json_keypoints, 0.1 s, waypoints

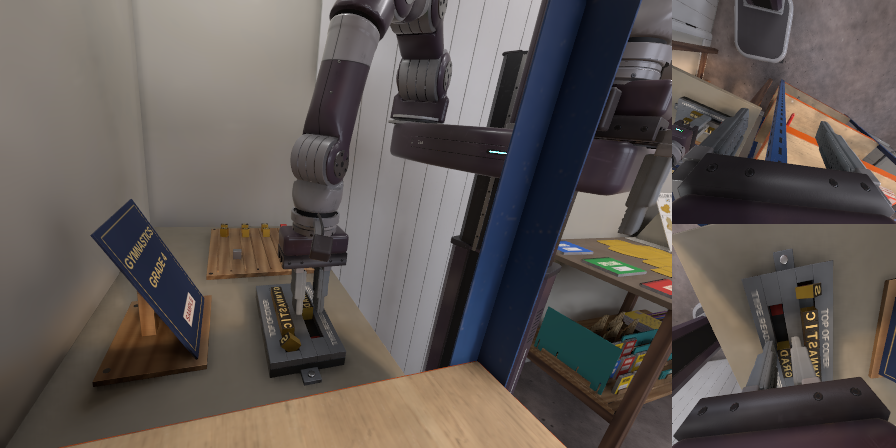R 431 -38 898, -1 0 -100, 95 -30 -1, 23. L 269 209 1111, 0 0 -100, 0 100 0, 94. Base. Camera 671 307 1166, -60 -74 -30, -79 60 11
{"right": {"points": [432.0, -37.2, 1017.9, 410.6, -31.1, 898.1, 451.7, -43.9, 897.8]}, "left": {"points": [268.8, 208.7, 1230.8, 269.2, 265.8, 1110.8, 269.2, 151.8, 1110.7]}, "base": [0.0, 0.0, 0.000]}

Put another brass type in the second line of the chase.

{"right": {"points": [431.4, -51.7, 1043.0, 407.6, -45.1, 923.2, 453.5, -59.3, 922.9]}, "left": {"points": [269.2, 208.3, 1230.9, 269.0, 265.2, 1110.9, 269.0, 151.2, 1111.0]}, "base": [-0.1, 0.0, 0.000]}
